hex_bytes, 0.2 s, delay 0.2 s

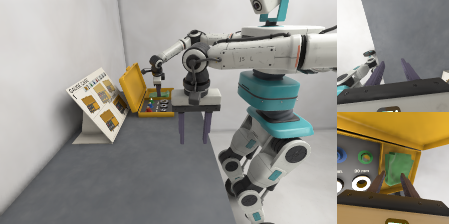R -78 432 1236, 0 88 48, 2 -48 87, 56. L 69 334 494, 1 99 14, -100 0 2, 60. Base. Camera 497, -1 43 90, 100 3 0

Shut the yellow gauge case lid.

7EF93671495D7FB83A3FC800800800800800800887800800800
